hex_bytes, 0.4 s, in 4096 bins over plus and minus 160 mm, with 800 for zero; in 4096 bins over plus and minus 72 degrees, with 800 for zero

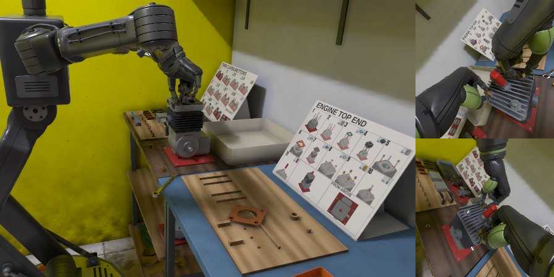R -89 320 1239, 2 99 12, 58 -10 81, 1, tips 15 35 124, 16 58 125, 6 44 67, -10 41 59, -21 40 53. L -50 320 1333, 4 100 -7, -92 7 38, 0, tips 14 -37 124, 17 -59 126, 6 -44 67, -10 -41 59, -21 -40 53. Base. Camera 559, 2 35 94, 100 -4 0

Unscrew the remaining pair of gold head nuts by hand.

7FA8007FF7D684C5B1FFF8008008008008008008018027E280180A7EE7FD80A7ED7FD8057F88297D359BFFC8057FC7F38008008008017FF7EC8017FB7F37FD7F97F2800800800
